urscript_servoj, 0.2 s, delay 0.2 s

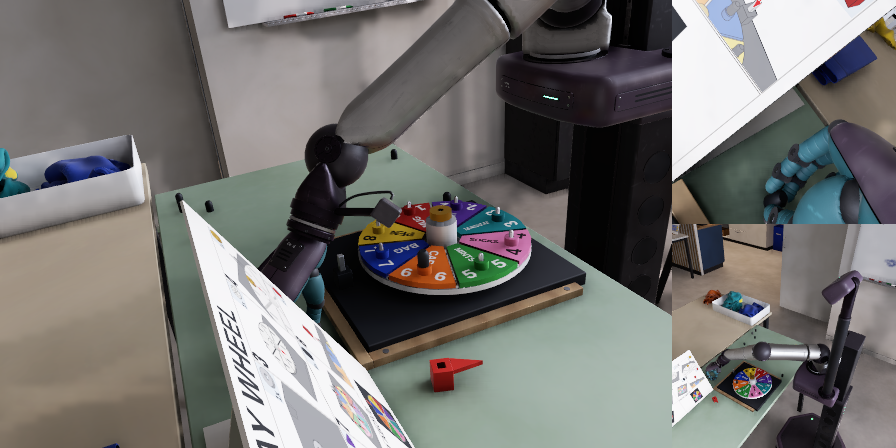R joints -49 75 -46 73 99 30 -64, 668 277 19, 0 0 -100, 91 42 0, 7, tips 15 34 124, 23 56 126, 7 57 125, -10 40 62, -21 39 56. Torso joints 720. Base. Camera 758 813 448, -25 -86 -45, -93 34 -12
servoj([-0.8511, 1.3117, -0.8081, 1.2750, 1.7315, 0.5179, -1.1248])
rq_move(236)
set_thumb([0.015, 0.034, 0.124])
set_index([0.023, 0.056, 0.126])
set_middle([0.007, 0.057, 0.125])
set_ring([-0.010, 0.040, 0.062])
set_little([-0.021, 0.039, 0.056])
set_torso([0.720])
set_base([0.000, 0.000, 0.0000])

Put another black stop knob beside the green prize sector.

servoj([-0.9298, 1.1760, -0.8495, 1.4265, 1.7052, 0.5636, -1.1695])
rq_move(255)
set_thumb([0.016, 0.043, 0.121])
set_index([0.023, 0.051, 0.124])
set_middle([0.006, 0.052, 0.123])
set_ring([-0.010, 0.040, 0.058])
set_little([-0.021, 0.039, 0.053])
